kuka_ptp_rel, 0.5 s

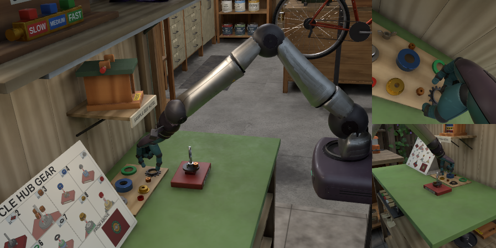R joints -3 44 16 82 125 -30 -115, 686 122 73, 0 0 -100, 98 -18 0, 26, tips 15 18 124, 15 75 125, 6 44 74, -10 40 66, -21 39 59. Torso joints 672. Base. Camera 157 1264 770, 30 -87 -40, -95 -29 -7

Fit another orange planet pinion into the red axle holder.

PTP_REL {A1 1.05, A2 0.97, A3 1.36, A4 -1.48, A5 0.53, A6 -0.50, A7 -2.54}
